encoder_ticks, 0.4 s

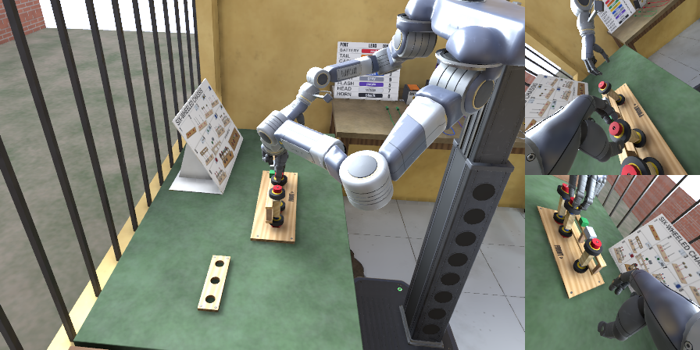R joints 83 61 -106 103 65 -46 -12, 441 -250 123, 0 0 -100, 82 58 0, 60, tips 15 9 124, 24 84 125, 6 84 126, -10 41 66, -21 39 59. L joints 38 63 -90 83 92 -61 -52, 465 49 151, 0 -2 -100, -2 100 -2, 37, tips 15 -21 124, 24 -73 125, 6 -73 125, -10 -41 62, -22 -40 55. Torso joints 680. Base. Camera 423 1048 776, 8 -84 -53, -99 -10 1
2992,2742,839,3217,2790,1528,1907,60,15,9,124,24,84,125,6,84,126,-10,41,66,-21,39,59,2486,2764,1026,2995,3092,1358,1458,37,15,-21,124,24,-73,125,6,-73,125,-10,-41,62,-22,-40,55,680,0,0,2048

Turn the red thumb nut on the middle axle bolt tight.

2991,2741,839,3215,2790,1528,1907,61,16,9,124,24,84,125,6,84,126,-10,41,66,-21,39,59,2567,2681,976,3189,2627,1428,2129,38,15,-20,124,24,-73,125,6,-74,125,-10,-40,65,-21,-39,57,680,0,0,2048
